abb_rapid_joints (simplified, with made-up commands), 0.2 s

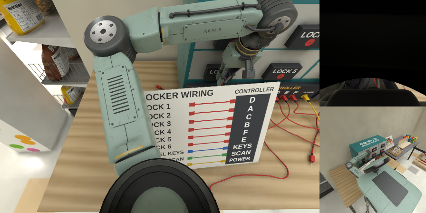R joints -24 106 75 112 -97 -99 -91, 639 -235 186, 24 4 -97, 4 -100 -3, 12. Torso joints 600. Base. Head 0 53. Camera 230 0 561, 60 0 -80, 0 -100 0
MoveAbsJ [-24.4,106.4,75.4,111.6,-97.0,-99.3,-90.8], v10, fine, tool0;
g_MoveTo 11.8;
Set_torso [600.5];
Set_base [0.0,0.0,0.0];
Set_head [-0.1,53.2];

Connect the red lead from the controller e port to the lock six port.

MoveAbsJ [-24.4,106.4,75.4,111.5,-96.9,-99.3,-90.7], v10, fine, tool0;
g_MoveTo 24.0;
Set_base [-0.2,-0.1,0.0];
